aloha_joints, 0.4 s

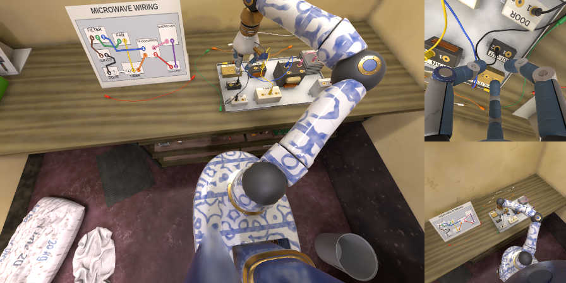R joints -124 -63 -81 94 -65 94 -45, 530 -39 972, 5 -1 -100, 5 100 -1, 30, tips 0 -23 147, 20 12 147, -20 11 147. Torso joints 454. Base. Head -7 66. Camera -1 144 1455, 41 -5 -91, -12 -99 0
[-2.167, -1.097, -1.418, 1.641, -1.130, 1.641, -0.792, 0.21, 0.000, -0.023, 0.147, 0.020, 0.012, 0.147, -0.020, 0.011, 0.147, 0.454, 0.000, 0.000, 0.000, -0.120, 1.149]

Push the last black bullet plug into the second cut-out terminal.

[-2.180, -1.083, -1.415, 1.606, -1.109, 1.669, -0.806, 0.21, 0.000, -0.024, 0.146, 0.020, 0.011, 0.147, -0.020, 0.011, 0.147, 0.454, 0.000, 0.000, 0.000, -0.120, 1.149]
